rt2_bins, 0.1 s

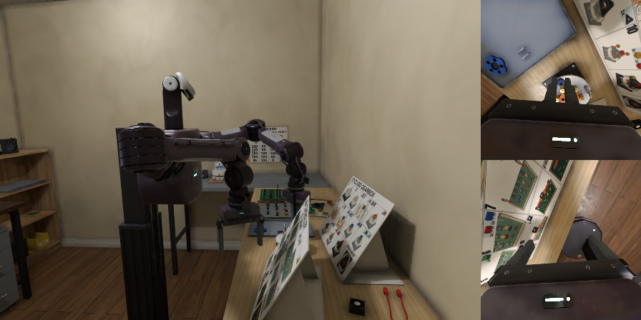R 334 -281 164, 0 0 -100, -92 -40 0, 110. L 529 90 112, 0 0 -100, 77 -64 0, 14. Base. Camera 430 -1085 545, -11 98 -15, 99 11 -3

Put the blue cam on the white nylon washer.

0 128 128 128 128 128 128 0 124 113 129 128 128 140 255 128 128 128
